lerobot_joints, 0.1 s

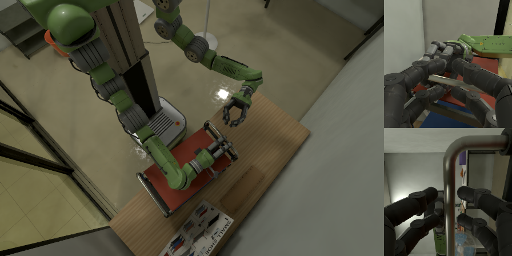R joints 9 14 47 24 125 -109 119, 620 -25 416, 16 99 0, 1 0 -100, 21, tips 18 -18 147, 18 18 147, -18 18 146, -18 -18 146. L joints 12 -6 59 43 124 -108 41, 575 48 452, 23 -97 0, -97 -23 0, 7, tips 19 12 147, 18 -11 147, -18 -12 146, -18 12 146. Torso joints 831. Base. Camera 670 -336 1303, -21 28 -94, 73 68 3
{"right_j1.pos": 8.6, "right_j2.pos": 13.5, "right_j3.pos": 46.8, "right_j4.pos": 24.4, "right_j5.pos": 124.8, "right_j6.pos": -108.8, "right_j7.pos": 119.0, "right_grip.pos": 17, "right_thumb_x.pos": 18.1, "right_thumb_y.pos": -18.5, "right_thumb_z.pos": 146.6, "right_index_x.pos": 18.4, "right_index_y.pos": 18.5, "right_index_z.pos": 146.7, "right_middle_x.pos": -18.4, "right_middle_y.pos": 18.5, "right_middle_z.pos": 146.4, "right_ring_x.pos": -18.4, "right_ring_y.pos": -18.1, "right_ring_z.pos": 146.3, "left_j1.pos": 12.3, "left_j2.pos": -5.9, "left_j3.pos": 58.8, "left_j4.pos": 43.3, "left_j5.pos": 124.4, "left_j6.pos": -108.3, "left_j7.pos": 40.8, "left_grip.pos": 5, "left_thumb_x.pos": 18.6, "left_thumb_y.pos": 11.6, "left_thumb_z.pos": 146.7, "left_index_x.pos": 18.4, "left_index_y.pos": -11.4, "left_index_z.pos": 146.5, "left_middle_x.pos": -18.4, "left_middle_y.pos": -11.7, "left_middle_z.pos": 146.4, "left_ring_x.pos": -18.4, "left_ring_y.pos": 11.6, "left_ring_z.pos": 146.3, "t1.pos": 831.3, "forward.pos": 0.0, "left.pos": 0.0, "turn_left.pos": 0.0}

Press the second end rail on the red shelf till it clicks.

{"right_j1.pos": 8.5, "right_j2.pos": 20.1, "right_j3.pos": 41.7, "right_j4.pos": 21.1, "right_j5.pos": 124.3, "right_j6.pos": -108.3, "right_j7.pos": 117.0, "right_grip.pos": 17, "right_thumb_x.pos": 18.1, "right_thumb_y.pos": -18.0, "right_thumb_z.pos": 146.6, "right_index_x.pos": 18.4, "right_index_y.pos": 17.9, "right_index_z.pos": 146.6, "right_middle_x.pos": -18.4, "right_middle_y.pos": 18.1, "right_middle_z.pos": 146.3, "right_ring_x.pos": -18.4, "right_ring_y.pos": -17.9, "right_ring_z.pos": 146.2, "left_j1.pos": 6.6, "left_j2.pos": -5.8, "left_j3.pos": 58.6, "left_j4.pos": 44.3, "left_j5.pos": 121.1, "left_j6.pos": -102.4, "left_j7.pos": 38.9, "left_grip.pos": 6, "left_thumb_x.pos": 18.5, "left_thumb_y.pos": 11.8, "left_thumb_z.pos": 146.8, "left_index_x.pos": 18.4, "left_index_y.pos": -11.7, "left_index_z.pos": 146.7, "left_middle_x.pos": -18.4, "left_middle_y.pos": -11.6, "left_middle_z.pos": 146.5, "left_ring_x.pos": -18.4, "left_ring_y.pos": 11.6, "left_ring_z.pos": 146.4, "t1.pos": 831.2, "forward.pos": 0.0, "left.pos": 0.2, "turn_left.pos": 0.0}
